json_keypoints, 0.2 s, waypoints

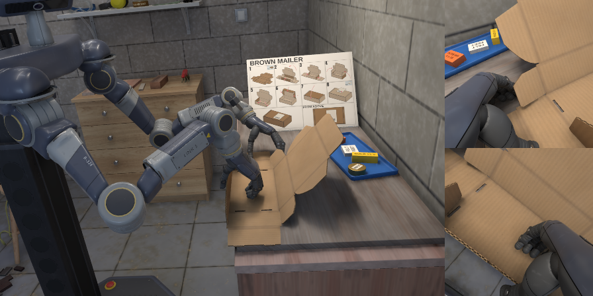R 522 -81 865, -35 14 -93, 93 14 -33, 59, tips 16 6 124, 21 80 125, 4 80 123, -11 79 120, -28 82 109. L 611 130 860, -5 -51 -86, -99 15 -3, 78, tips 15 0 124, 20 -94 125, 4 -93 125, -11 -97 121, -28 -95 107. Base. Camera 570 -969 1390, -8 91 -41, 99 5 -9
{"right": {"points": [563.7, -98.2, 976.3, 484.6, -86.9, 878.3, 558.6, -75.7, 852.0], "thumb": [15.8, 5.7, 124.5], "index": [20.7, 79.7, 125.4], "middle": [4.0, 80.5, 123.0], "ring": [-11.4, 79.1, 120.1], "little": [-27.5, 81.9, 109.1]}, "left": {"points": [616.9, 190.3, 963.2, 562.3, 137.1, 858.3, 659.5, 122.3, 861.3], "thumb": [15.5, -0.2, 124.1], "index": [20.4, -93.9, 125.1], "middle": [3.9, -93.1, 125.1], "ring": [-11.4, -97.4, 120.9], "little": [-28.0, -94.9, 107.0]}, "base": [0.0, 0.0, 0.000]}

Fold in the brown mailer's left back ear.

{"right": {"points": [562.9, -99.7, 956.1, 478.1, -88.1, 862.6, 552.7, -76.9, 831.8], "thumb": [14.9, 7.9, 125.0], "index": [20.8, 85.1, 125.9], "middle": [4.1, 85.1, 125.0], "ring": [-12.4, 81.1, 121.5], "little": [-27.6, 81.9, 109.1]}, "left": {"points": [592.2, 184.3, 958.3, 532.2, 127.9, 858.1, 627.9, 105.8, 861.4], "thumb": [16.3, 0.2, 123.9], "index": [21.0, -93.1, 125.2], "middle": [3.9, -93.3, 125.1], "ring": [-13.1, -94.3, 121.7], "little": [-28.1, -95.1, 107.5]}, "base": [0.1, 0.3, 0.000]}
